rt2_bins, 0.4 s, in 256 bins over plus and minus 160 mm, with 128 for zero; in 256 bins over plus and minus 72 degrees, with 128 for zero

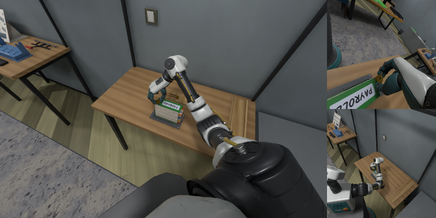R 494 -313 138, 0 -1 -100, 33 94 -1, 21, tips 15 28 125, 24 65 125, 6 64 125, -10 40 66, -21 39 59. Base. Head -34 49. Camera 77 -59 660, 52 -36 -77, -56 -83 1

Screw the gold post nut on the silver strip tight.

0 127 127 128 128 128 63 246 129 134 126 127 126 127 128 126 126 128 128 125 129 128 125 128 128 128 128 128
